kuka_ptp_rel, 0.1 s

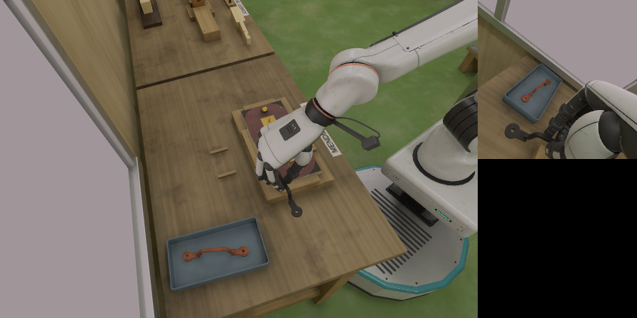R joints 24 -6 119 -1 35 -21, 557 -180 149, 0 0 -100, 95 -30 0, 4, tips 20 52 177, 35 76 179, 9 79 178, -14 59 80, -31 59 73. Torso joints 387. Base. Camera 808 81 754, -27 -51 -81, -82 56 -8

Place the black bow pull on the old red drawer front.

PTP_REL {A1 3.26, A2 -0.46, A3 0.33, A4 3.16, A5 0.93, A6 -5.74}
GRIP(0.0)
